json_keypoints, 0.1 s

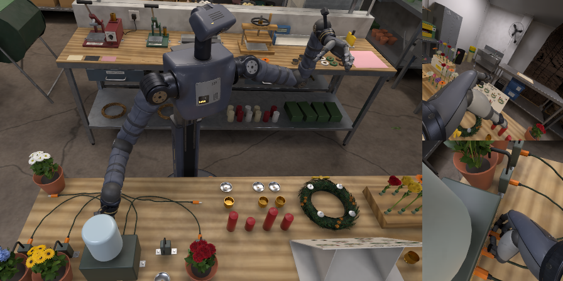R 424 -564 46, 58 20 -79, -35 -81 -47, 2, tips 16 37 106, 18 62 110, 6 45 62, -10 43 56, -22 41 51. L 387 380 606, 48 -78 -40, -88 -44 -19, 96, tips 15 12 123, 21 -106 124, 4 -106 125, -13 -107 122, -28 -104 102. Base. Camera 992 -516 1114, -60 38 -71, 48 88 7
{"right": {"points": [354.7, -588.1, 140.3, 428.1, -555.1, 50.6, 420.4, -572.7, 40.5], "thumb": [15.7, 37.1, 106.0], "index": [17.6, 62.3, 109.7], "middle": [6.4, 45.2, 62.2], "ring": [-10.0, 42.8, 55.7], "little": [-21.8, 41.4, 51.1]}, "left": {"points": [329.9, 474.3, 653.6, 336.2, 355.0, 594.5, 438.1, 405.6, 617.0], "thumb": [15.0, 12.0, 123.1], "index": [21.1, -105.6, 124.2], "middle": [4.0, -106.2, 125.3], "ring": [-12.6, -106.9, 121.5], "little": [-28.1, -104.4, 102.2]}, "base": [0.0, 0.0, 0.000]}

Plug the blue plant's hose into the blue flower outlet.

{"right": {"points": [356.2, -587.1, 140.3, 430.3, -552.0, 51.8, 421.4, -572.9, 39.8], "thumb": [14.7, 34.0, 106.0], "index": [16.6, 66.3, 109.7], "middle": [6.5, 44.4, 63.0], "ring": [-10.1, 43.1, 55.4], "little": [-21.2, 40.6, 51.5]}, "left": {"points": [329.7, 474.3, 653.6, 336.0, 355.0, 594.5, 437.9, 405.6, 617.1]}}
